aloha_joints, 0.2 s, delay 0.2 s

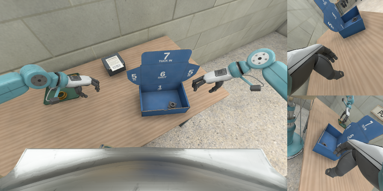R joints 31 57 -29 97 94 -75 -61, 424 -294 123, 0 2 -100, 17 98 2, 60, tips 15 10 124, 21 84 126, 4 85 125. L joints 45 71 -62 113 78 -40 -16, 419 265 104, 1 -2 -100, -62 78 -3, 46, tips 15 -16 125, 21 -78 126, 4 -77 125. Torso joints 355. Base. Head 0 60. Camera 119 0 594, 50 0 -87, 0 -100 0
[0.783, 1.233, -1.085, 1.974, 1.367, -0.698, -0.287, 0.48, 0.015, -0.016, 0.125, 0.021, -0.078, 0.126, 0.004, -0.077, 0.125, 0.546, 0.991, -0.509, 1.701, 1.641, -1.306, -1.067, 0.62, 0.015, 0.010, 0.124, 0.021, 0.084, 0.126, 0.004, 0.085, 0.125, 0.355, 0.000, 0.000, 0.000, 0.001, 1.048]

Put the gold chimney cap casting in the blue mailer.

[0.722, 1.325, -1.015, 1.703, 1.814, -0.699, -0.817, 0.48, 0.015, -0.016, 0.125, 0.021, -0.078, 0.126, 0.004, -0.077, 0.125, 0.547, 0.991, -0.509, 1.701, 1.640, -1.307, -1.066, 0.62, 0.015, 0.010, 0.124, 0.021, 0.084, 0.125, 0.004, 0.085, 0.125, 0.355, 0.000, 0.000, 0.000, -0.002, 1.048]
